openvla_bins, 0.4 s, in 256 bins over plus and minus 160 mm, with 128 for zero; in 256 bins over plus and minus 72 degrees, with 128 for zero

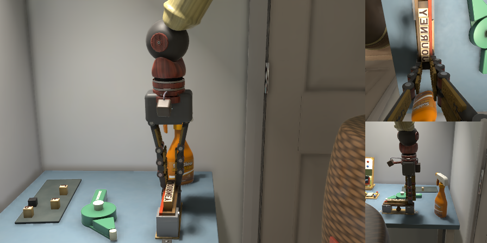R -24 113 829, 2 96 27, -100 1 4, 15. Base. Camera 381, -1 -97 -24

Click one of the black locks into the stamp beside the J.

128 128 128 128 128 128 58 128 128 128
